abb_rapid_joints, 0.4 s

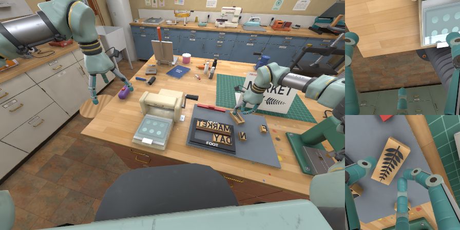R joints 95 58 -108 76 -112 92 -109, 531 -463 65, 0 0 -100, 15 -99 0, 33, tips 0 -54 146, 8 5 147, -9 5 146. L joints 111 37 -96 88 -114 120 -80, 531 216 264, 0 0 -100, 0 -100 0, 142, tips 0 82 147, 71 -41 147, -71 -41 147. Torso joints 388. Base. Camera 105 -8 560, 66 -6 -75, -9 -100 0
T_ROB_R: MoveAbsJ [94.8,58.3,-107.5,76.0,-111.7,92.4,-109.3], vmax, fine, tool0;
T_ROB_R: g_MoveTo 33.4;
T_ROB_R: Set_thumb [0.0,-54.3,146.1];
T_ROB_R: Set_index [8.5,4.9,146.5];
T_ROB_R: Set_middle [-8.8,4.7,146.5];
T_ROB_L: MoveAbsJ [111.0,37.0,-96.2,88.0,-114.4,119.7,-79.7], vmax, fine, tool0;
T_ROB_L: g_MoveTo 142.1;
T_ROB_L: Set_thumb [0.0,82.0,146.6];
T_ROB_L: Set_index [71.1,-41.0,146.5];
T_ROB_L: Set_middle [-71.1,-41.0,146.5];
Set_torso [387.9];
Set_base [0.0,0.0,0.0];

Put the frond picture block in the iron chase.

T_ROB_R: MoveAbsJ [93.2,59.1,-107.3,77.9,-111.9,90.5,-107.4], vmax, fine, tool0;
T_ROB_R: Set_thumb [0.0,-54.6,146.1];
T_ROB_R: Set_index [8.9,4.6,146.4];
T_ROB_R: Set_middle [-9.3,4.7,146.5];
Set_base [-0.1,-0.1,0.0];
